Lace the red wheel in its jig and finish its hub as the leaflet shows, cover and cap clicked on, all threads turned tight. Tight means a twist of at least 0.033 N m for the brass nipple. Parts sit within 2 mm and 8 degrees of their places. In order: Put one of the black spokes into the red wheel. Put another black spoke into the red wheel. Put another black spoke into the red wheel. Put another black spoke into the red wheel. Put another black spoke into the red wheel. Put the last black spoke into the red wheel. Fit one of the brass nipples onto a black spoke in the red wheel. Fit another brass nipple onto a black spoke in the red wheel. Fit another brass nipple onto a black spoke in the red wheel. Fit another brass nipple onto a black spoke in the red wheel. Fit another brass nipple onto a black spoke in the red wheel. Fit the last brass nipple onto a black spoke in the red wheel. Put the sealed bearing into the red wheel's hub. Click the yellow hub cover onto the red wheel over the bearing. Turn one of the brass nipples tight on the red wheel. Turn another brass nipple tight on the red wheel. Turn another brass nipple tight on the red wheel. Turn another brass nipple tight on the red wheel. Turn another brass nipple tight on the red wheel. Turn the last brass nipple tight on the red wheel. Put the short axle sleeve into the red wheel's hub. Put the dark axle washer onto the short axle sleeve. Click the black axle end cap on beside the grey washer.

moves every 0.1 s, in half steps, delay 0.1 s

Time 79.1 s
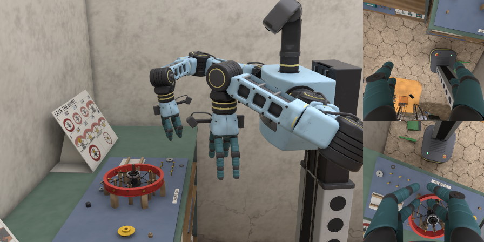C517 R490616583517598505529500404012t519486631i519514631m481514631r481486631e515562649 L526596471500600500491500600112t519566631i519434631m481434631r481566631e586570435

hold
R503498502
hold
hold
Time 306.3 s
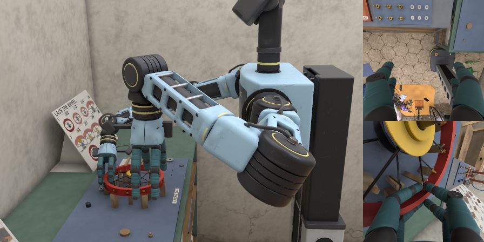C517 R431648554502572431509431428003t519491630i519510630m481508630r481492629e502585602 L484586430500600500507500600112t519566631i519434631m481434631r481566631e538560384

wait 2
Rt500504499i500493498m500494498r500505498
Rt500509496i500485493m500487494r500513493
Rt500514493i500478488m500480489r500520488
Ri500478488m500481489
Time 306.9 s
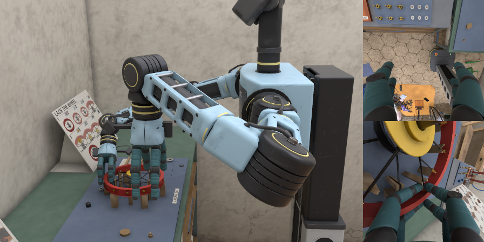C517 R431648553502572431509431428000t519492630i519508630m481505629r481494629e502585602 L484586430500600500507500600112t519566631i519434631m481434631r481566631e538560384

R503498499505498503500t500513493i500478488m500481489r500520489
R503496499515496509500t500509496i500483492m500486493r500514493
R504494498529490518500t500508496i500486493m500488494r500512494
R506492494545484526500t500504498i500491496m500494497r500507497
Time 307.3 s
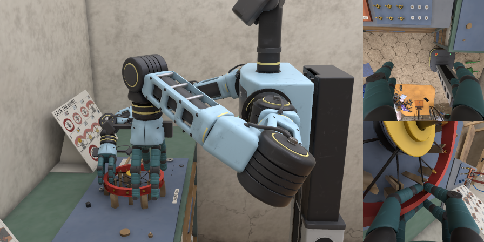C517 R431648553501575434511434426000t519493629i519508630m481505629r481494629e503584603 L484586430500600500507500600112t519566631i519434631m481434631r481566631e538560384

R506492490557480533500t500504499
R507492488564478537500r500507497
R507494488567476537500t500505498i500489495m500492496r500508496
R509496489568474535500t500507497i500487494m500489495r500511495
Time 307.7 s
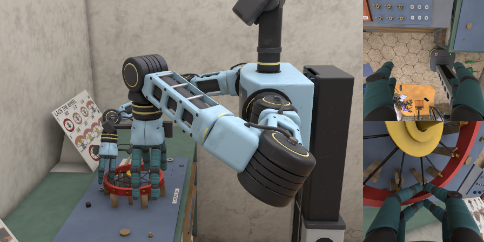C517 R431648552492591459529463412000t519492630i519508630m481506629r481494629e502576606 L484586430500600500507500600112t519566631i519434631m481434631r481566631e538560384

R510498487568474535500t500509496i500485493m500487494r500513494e474442465
R510498487568476535500t500511495i500482491m500485492r500515492
R510500487569476533500t500512494i500480490m500483491r500518490
R509502489570476532500t500514493i500479488m500481489r500520488
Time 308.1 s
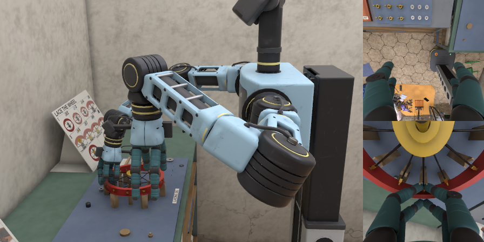C517 R432647551476597495546507411000t519492630i519508630m481505629r481494629e498566602 L484586430500600500507500600112t519566631i519434631m481434631r481566631e538560384

R511506490571476530500
R510506492571476530500
R510508492568478528500
R508506495556484523500
